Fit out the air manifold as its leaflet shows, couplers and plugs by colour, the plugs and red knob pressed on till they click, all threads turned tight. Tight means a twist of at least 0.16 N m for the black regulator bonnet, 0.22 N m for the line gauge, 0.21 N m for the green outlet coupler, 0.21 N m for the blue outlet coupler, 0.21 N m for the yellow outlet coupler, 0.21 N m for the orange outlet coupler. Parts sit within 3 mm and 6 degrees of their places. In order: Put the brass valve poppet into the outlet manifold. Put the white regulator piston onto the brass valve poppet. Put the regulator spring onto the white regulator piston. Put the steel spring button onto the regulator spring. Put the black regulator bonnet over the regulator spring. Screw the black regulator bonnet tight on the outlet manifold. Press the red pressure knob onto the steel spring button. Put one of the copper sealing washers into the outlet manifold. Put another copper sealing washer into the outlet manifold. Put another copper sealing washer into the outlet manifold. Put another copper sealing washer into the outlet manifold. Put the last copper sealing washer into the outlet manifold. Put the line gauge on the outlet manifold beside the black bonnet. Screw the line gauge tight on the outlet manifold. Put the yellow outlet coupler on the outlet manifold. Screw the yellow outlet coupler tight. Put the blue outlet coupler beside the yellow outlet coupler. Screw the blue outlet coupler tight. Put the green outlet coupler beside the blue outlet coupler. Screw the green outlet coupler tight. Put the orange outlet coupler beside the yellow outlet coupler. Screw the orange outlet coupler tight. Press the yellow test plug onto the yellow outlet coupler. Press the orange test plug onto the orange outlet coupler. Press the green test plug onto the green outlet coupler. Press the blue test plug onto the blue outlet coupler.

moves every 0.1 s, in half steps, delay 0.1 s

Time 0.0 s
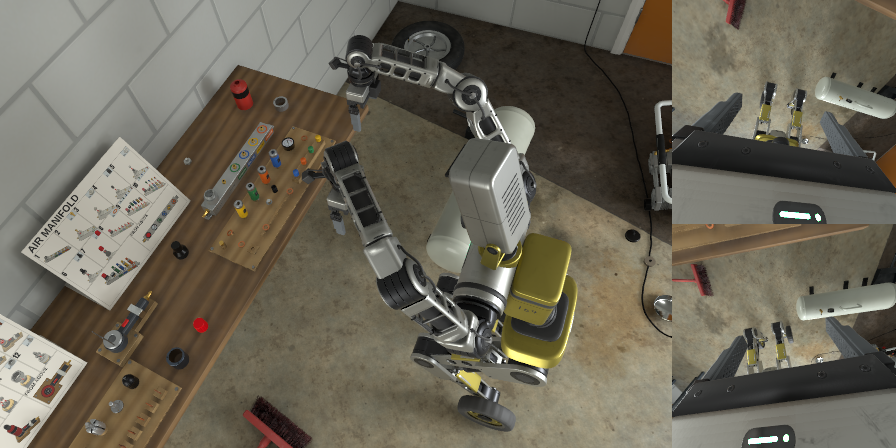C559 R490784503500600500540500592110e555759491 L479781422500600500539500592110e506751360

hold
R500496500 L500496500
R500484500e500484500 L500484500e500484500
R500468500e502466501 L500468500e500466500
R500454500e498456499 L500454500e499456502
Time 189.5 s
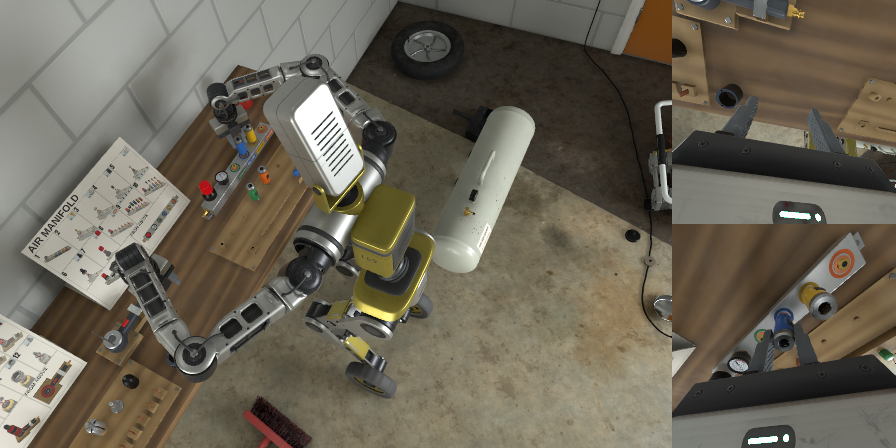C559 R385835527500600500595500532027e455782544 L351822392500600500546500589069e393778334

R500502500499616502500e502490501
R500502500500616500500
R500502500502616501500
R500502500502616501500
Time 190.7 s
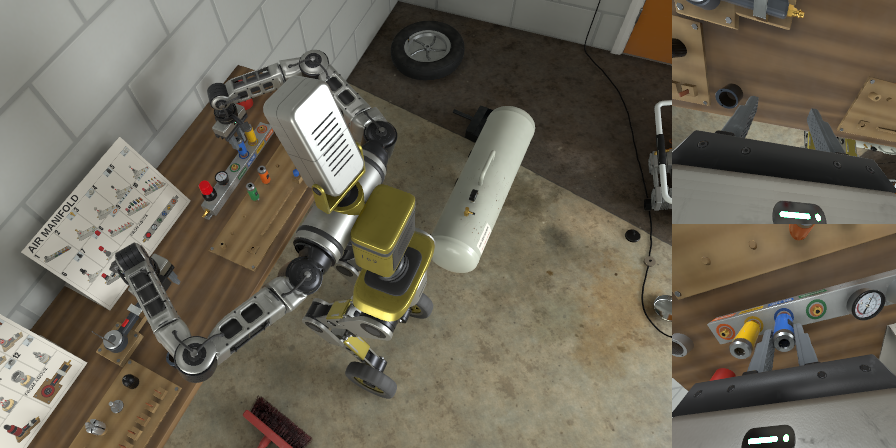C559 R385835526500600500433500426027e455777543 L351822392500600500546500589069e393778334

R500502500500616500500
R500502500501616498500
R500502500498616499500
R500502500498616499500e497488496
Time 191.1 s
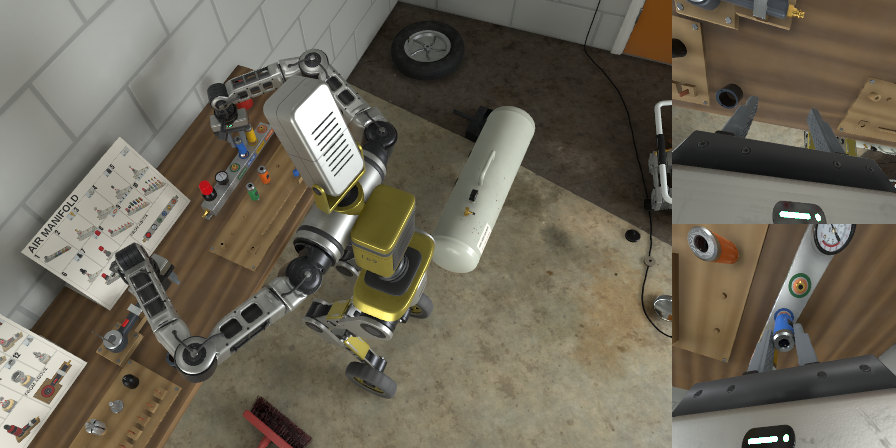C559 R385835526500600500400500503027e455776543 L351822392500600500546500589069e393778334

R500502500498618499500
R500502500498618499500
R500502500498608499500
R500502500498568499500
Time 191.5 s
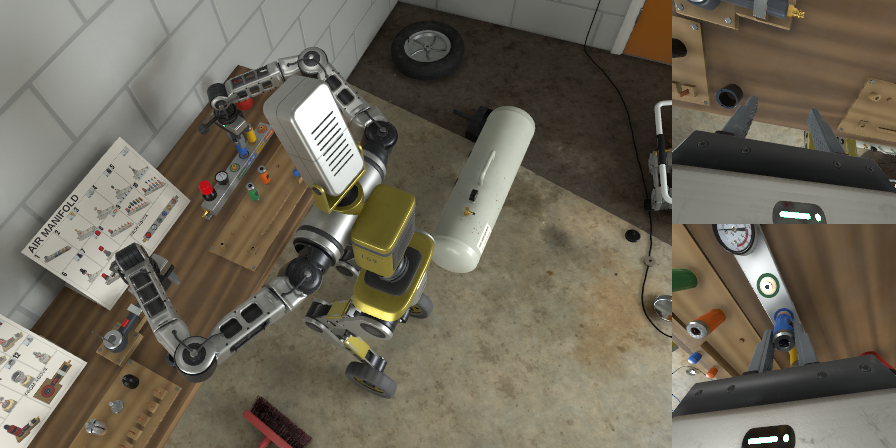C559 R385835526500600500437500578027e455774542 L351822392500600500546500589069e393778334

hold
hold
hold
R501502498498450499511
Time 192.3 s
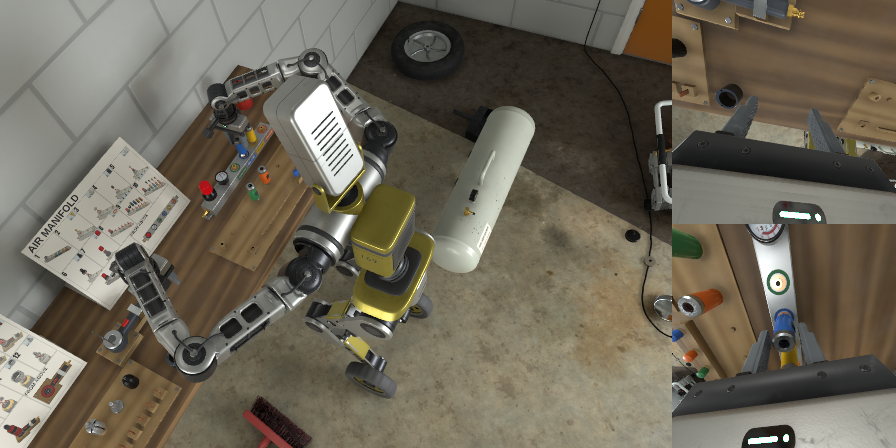C559 R385835526500600500402500519038e455776543 L351822392500600500546500589069e393778334

R502500501500380500500e502500501
R500498500500382500500
R500498500500382500500
R500500500500382500500
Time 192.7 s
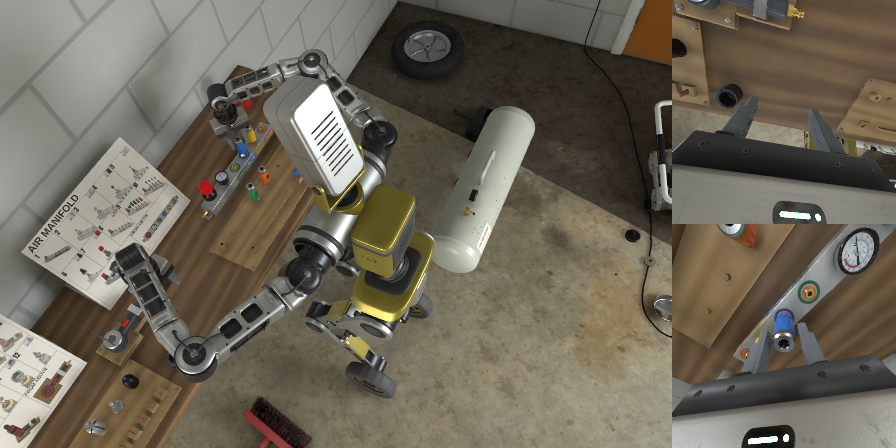C559 R385835526501600500424501435038e455777543 L351822392500600500546500589069e393778334

R500502500499382502500
R500500500499382502500
R500500500500382500500
R500500500500382500500
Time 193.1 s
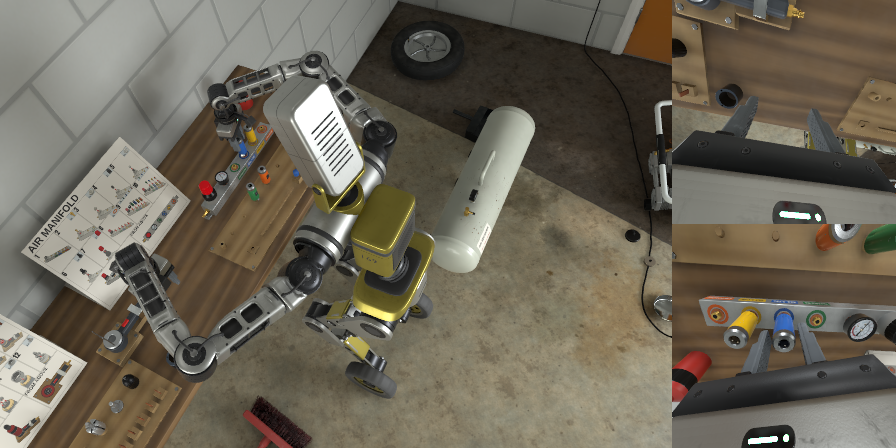C559 R385835526500600500502500400038e455779543 L351822392500600500546500589069e393778334

R500500500500380500500
R500500500500380500500
R500500500500382500500e500500500
R500500500500382500500
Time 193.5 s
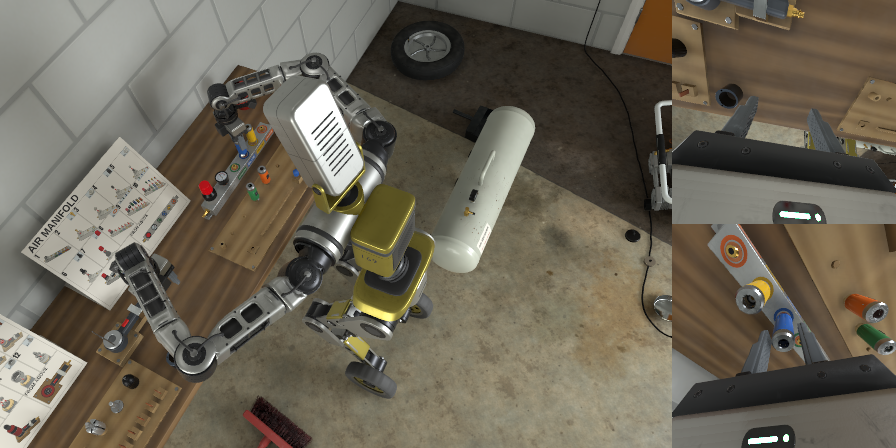C559 R385835526500600500579500439038e455780544 L351822392500600500546500589069e393778334

R500500500500382500500
R500502500500382500500
R500500500500382500500
R500500500500382500500
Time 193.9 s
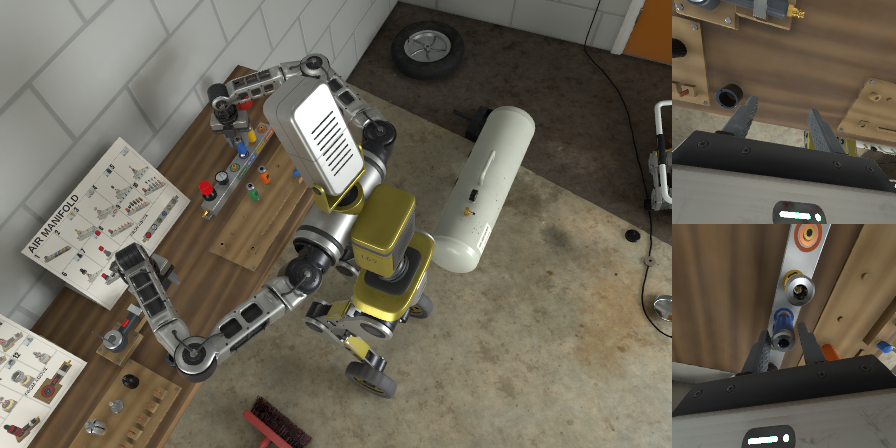C559 R385835526500600500597500523038e455782544 L351822392500600500546500589069e393778334

R498500499500382500500
R500500500500382500500e498498499
R500500500500398500462
R500500500500480500500
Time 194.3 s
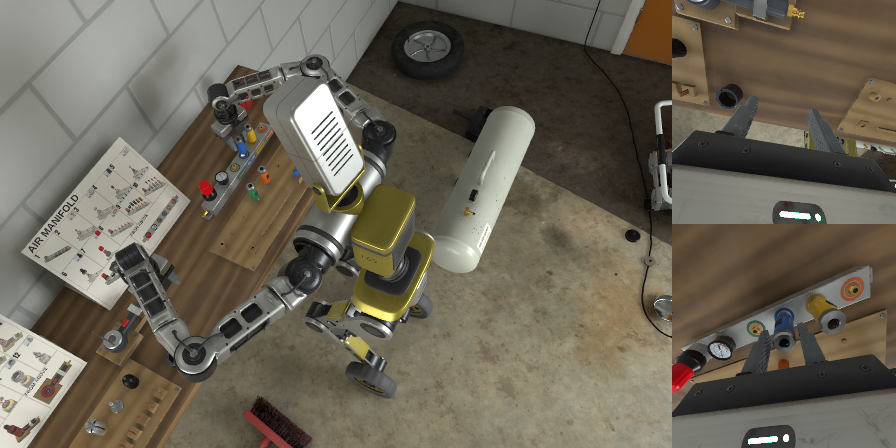C559 R385835526500600500547500588038e455782544 L351822392500600500546500589069e393778334

R500500500500570500500
R500500500500612500500
R500500500500618500500
R500500500500618500500
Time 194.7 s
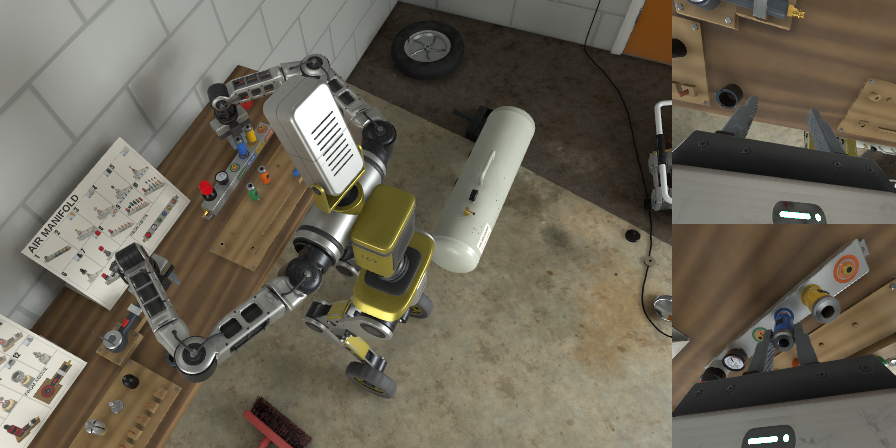C559 R385835526500600500592500539027e455782544 L351822392500600500546500589069e393778334

R500500500500620500500
R500500500500620500500e501488498
R500500500500620500500
R500500500500620500500
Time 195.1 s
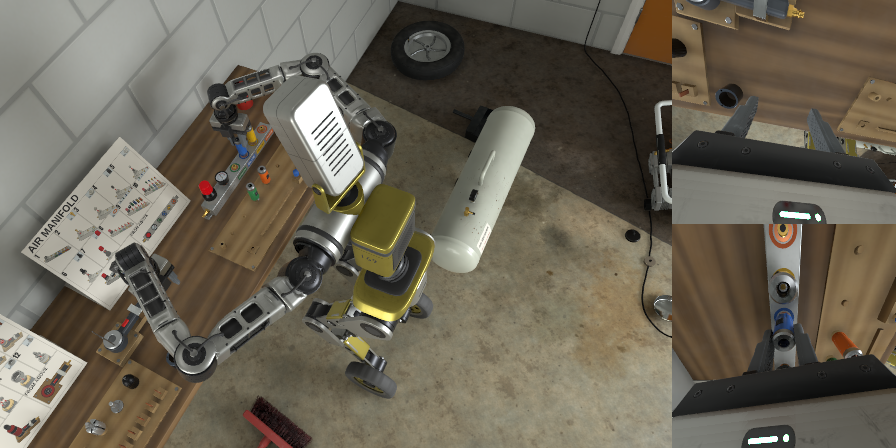C559 R385835526500600500588500453027e455780544 L351822392500600500546500589069e393778334

R500500500500618500500
R500500500500618500500
R500500500500620500500
R500500500500620500500
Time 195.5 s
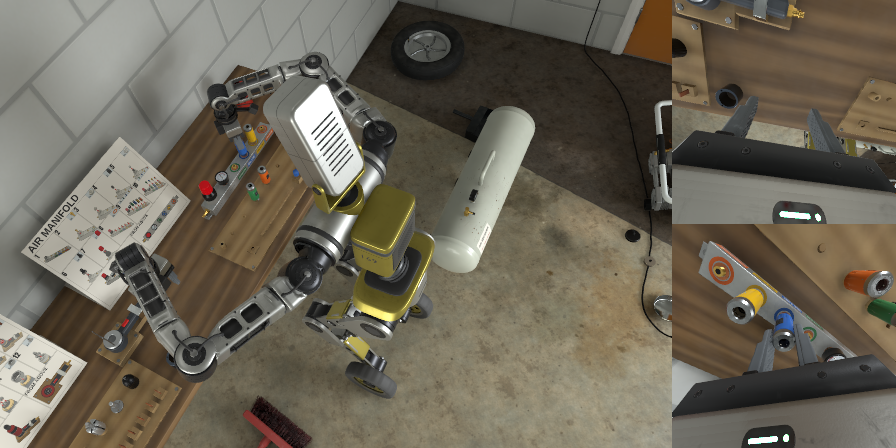C559 R385835526500600500518500402027e455780543 L351822392500600500546500589069e393778334

R500500500500620500500e501488498
R501500498500620500500
R501500498500618500500
R501500498500618500500
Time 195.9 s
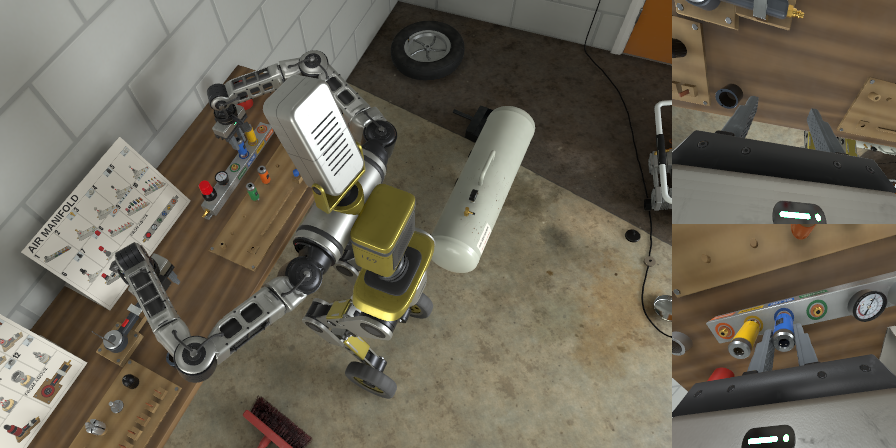C559 R385835527500600500434500425027e455778543 L351822392500600500546500589069e393778334

R501500498500620500500
R501500498500620500500
R501500498500618500500e499490497
R501500498500618500500
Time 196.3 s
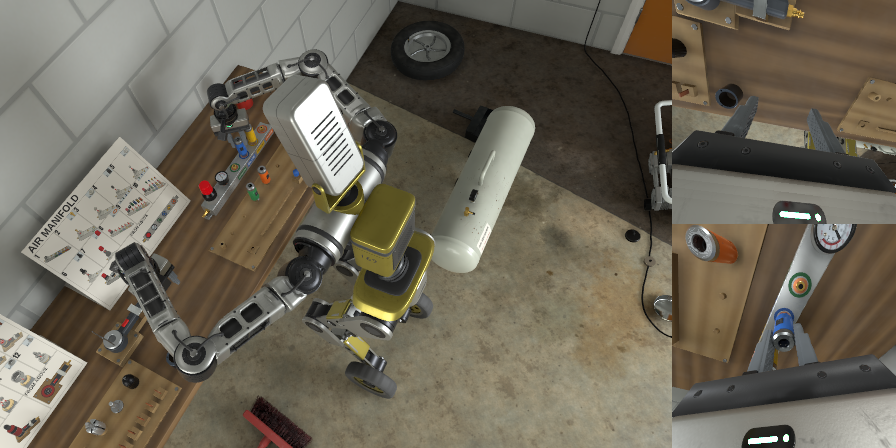C559 R385835527500600500400500504027e455776543 L351822392500600500546500589069e393778334

R501500498500620500500
R501500498500620500500
R501500498500610500500
R498500499500568500500e500488496
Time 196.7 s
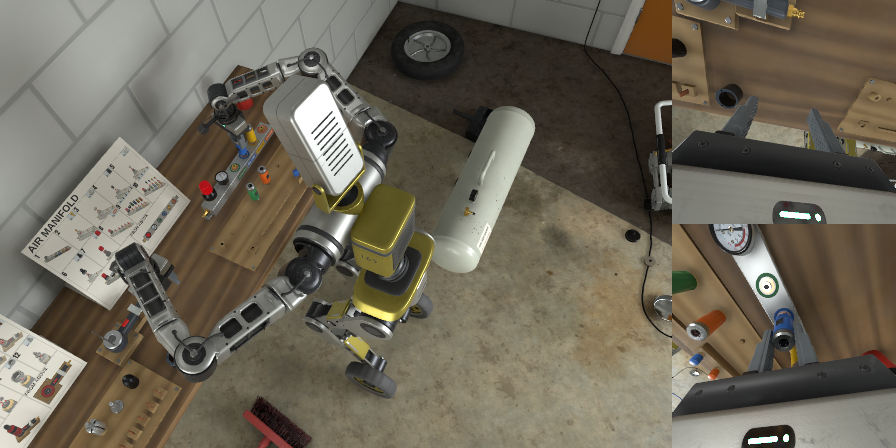C559 R385835527500600500439500579027e455775542 L351822392500600500546500589069e393778334

R498500499500526500500
hold
hold
R500500500500448500511
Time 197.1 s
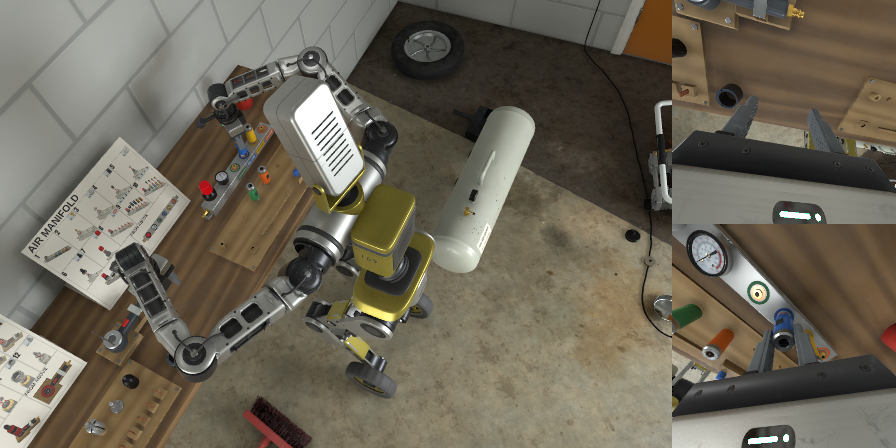C559 R385835527500600500449500586027e455773542 L351822392500600500546500589069e393778334

R500500500500400500500
R500502500500382500500
R500500500500382500500
R500500500500380500500
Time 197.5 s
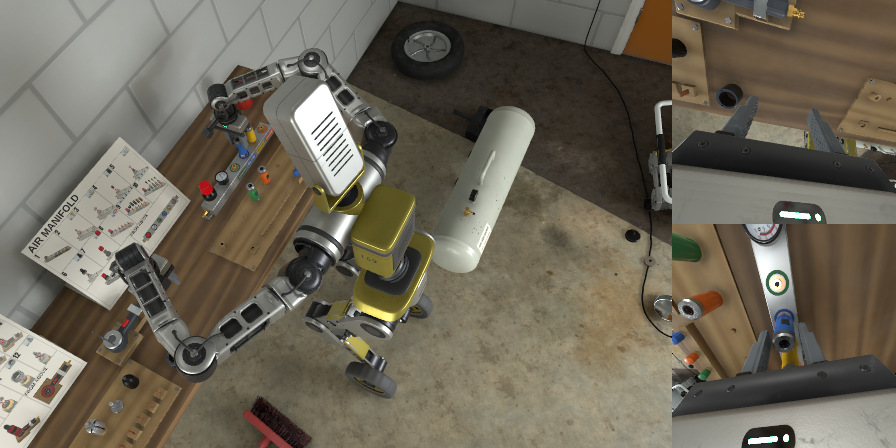C559 R385835526500600500402500522038e455776543 L351822392500600500546500589069e393778334

R500500500500380500500
R501500503500382500500
R502500501500382500500
R500500500500380500500e502502501
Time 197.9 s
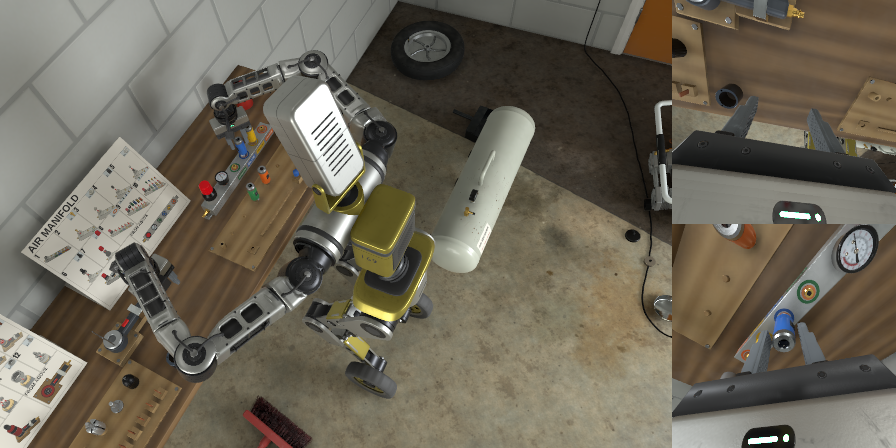C559 R385835526501600500422500437038e455778543 L351822392500600500546500589069e393778334

R500500500500380500500
R500500500500382500500
R500500500500382500500
R500500500499380502500
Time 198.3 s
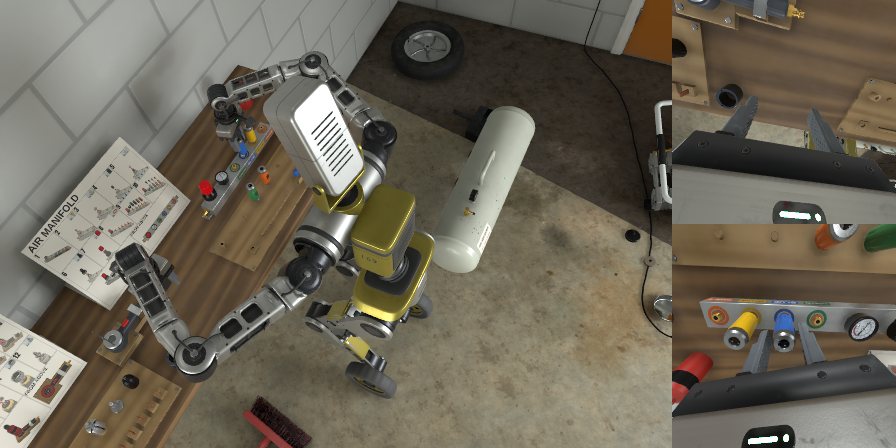C559 R385835526501600500500500400038e455779543 L351822392500600500546500589069e393778334

R500500500499380502500
R500500500500380500500
R498500499500382500500e498500499
R498502499500382500500
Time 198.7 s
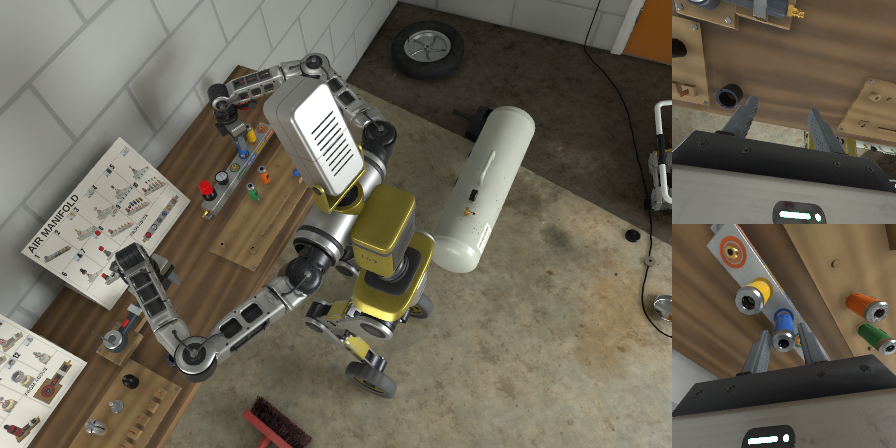C559 R385835526500600500579500438038e455781544 L351822392500600500546500589069e393778334

R500500500500380500500
R500500500500380500500
R500500500500382500500
R500500500500382500500
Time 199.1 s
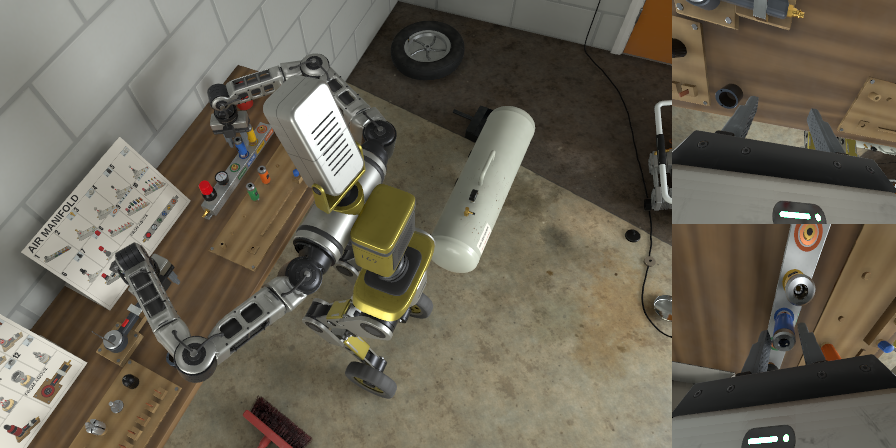C559 R385835526500600500597500523038e455782544 L351822392500600500546500589069e393778334

R500500500500380500500
R500500500500380500500
R500500500500398500462e498500499
R500500500500480500500
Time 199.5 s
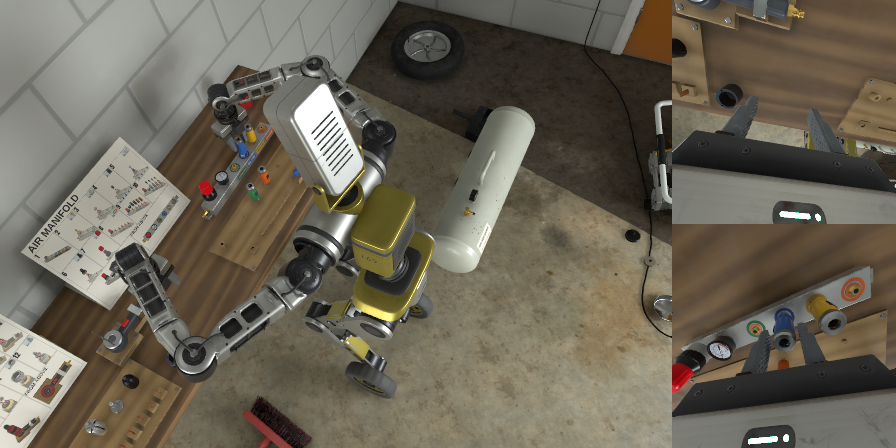C559 R385836526500600500547500588030e455783544 L351822392500600500546500589069e393778334

R500500500500570500500
R500500500500612500500
R500500500500618500500
R500500500500618500500e503488499
